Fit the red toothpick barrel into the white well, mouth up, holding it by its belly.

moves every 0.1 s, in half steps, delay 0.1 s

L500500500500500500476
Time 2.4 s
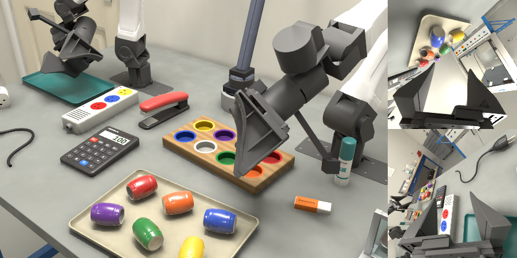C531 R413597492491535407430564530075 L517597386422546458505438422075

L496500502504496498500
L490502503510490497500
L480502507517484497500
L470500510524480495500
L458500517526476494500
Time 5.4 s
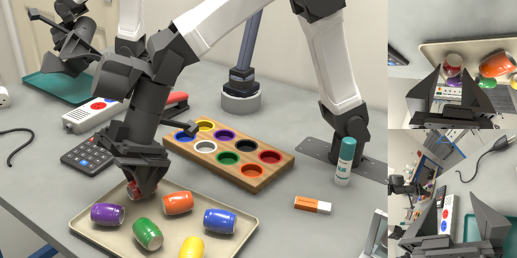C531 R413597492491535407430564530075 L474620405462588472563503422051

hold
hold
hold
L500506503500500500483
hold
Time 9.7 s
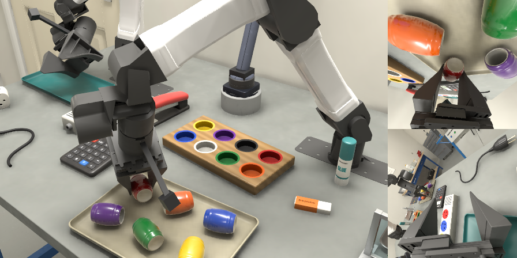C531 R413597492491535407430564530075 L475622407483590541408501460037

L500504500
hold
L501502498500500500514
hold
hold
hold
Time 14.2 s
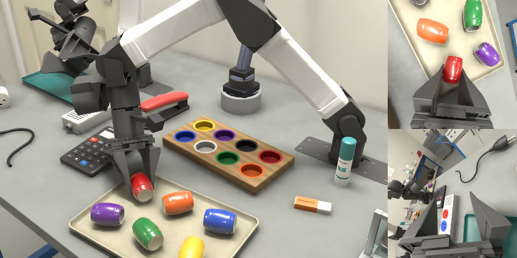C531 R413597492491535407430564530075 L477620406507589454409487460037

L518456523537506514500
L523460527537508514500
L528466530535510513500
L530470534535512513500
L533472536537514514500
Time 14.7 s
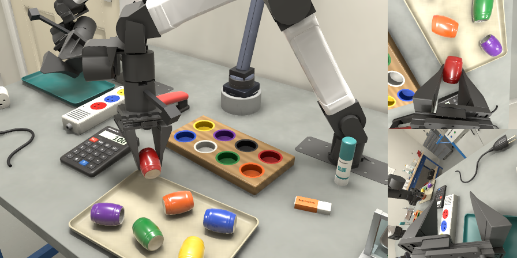C531 R413597492491535407430564530075 L481611412495598483408489462037

L534474538538514513500
L536478539536514512500
L537484542535514510500
L540486544536514509500
L540488544537514507500
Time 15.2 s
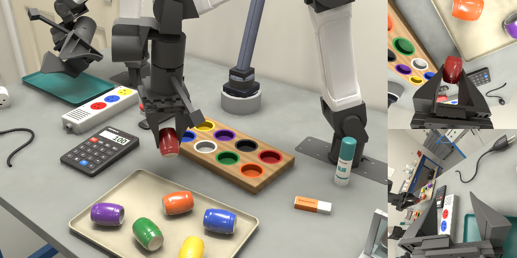C531 R413597492491535407430564530075 L490606423486597518405492470037

L539490541538512506500
L538494540538512506500
L536498539539510504500
L533498536540508502500
L531500532540506502500
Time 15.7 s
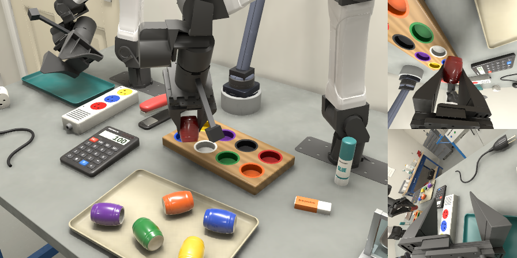C531 R413597492491535407430564530075 L499605432486587546403496477037

L528500530540504502500
L523504529540502502500
L517506525539498501500
L513512517536496502500
L507514510532496501500
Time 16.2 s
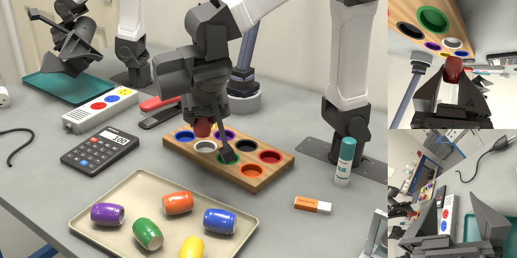C531 R413597492491535407430564530075 L505606439486567573402502480037

hold
hold
hold
L500510503
L501522506503498500500
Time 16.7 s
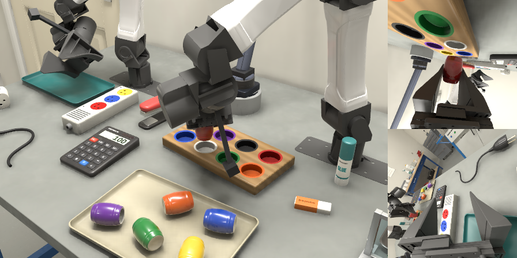C531 R413597492491535407430564530075 L506608440485557581402505479037

L500530503
L500530503
L500528503
L500524503
L501522506
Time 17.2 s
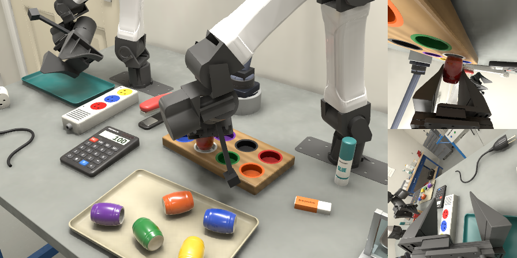C531 R413597492491535407430564530075 L506614440485557581403505478037

L500518503
L499514502
L499510502
L499508502
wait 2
L500508500500500500514
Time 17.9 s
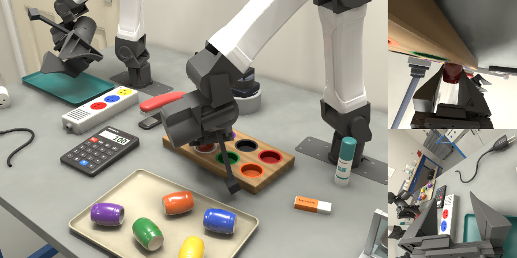C531 R413597492491535407430564530075 L506618441485556581403505478037

hold
hold
hold
L502500501
L502484501
L500456500500500503500
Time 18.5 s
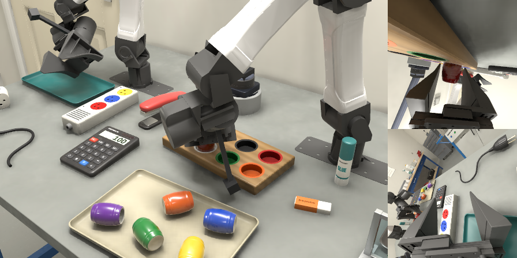C531 R413597492491535407430564530075 L506618441484556581403505478051

L497424498500500510500
L497404500501500516500
L497404500500500520500
L497422500502500521500
L497446500502500521500
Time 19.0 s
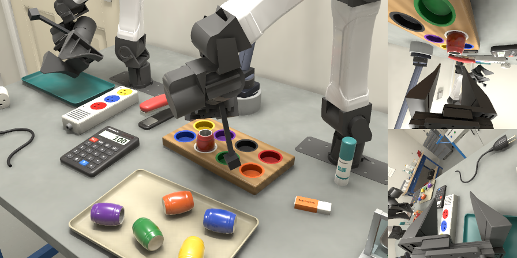C531 R413597492491535407430564530075 L506599441479554582403496478051

L500466500501500518500
L500482500
hold
hold
hold
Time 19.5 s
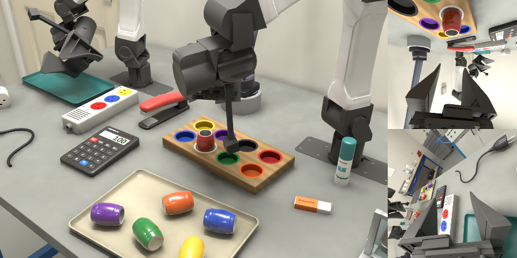C531 R413597492491535407430564530075 L506594441474551582403486478051

hold
hold
hold
hold
hold
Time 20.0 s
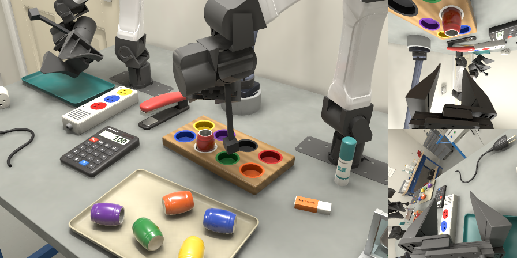C531 R413597492491535407430564530075 L506594441474551582403486478051

hold
hold
hold
hold
hold
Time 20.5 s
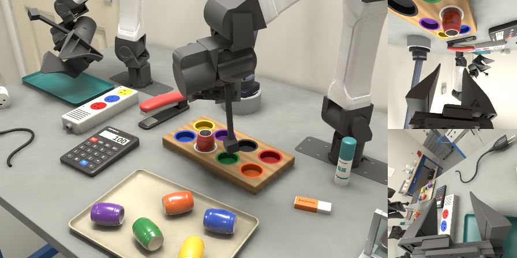C531 R413597492491535407430564530075 L506594441474551582403486478051

done
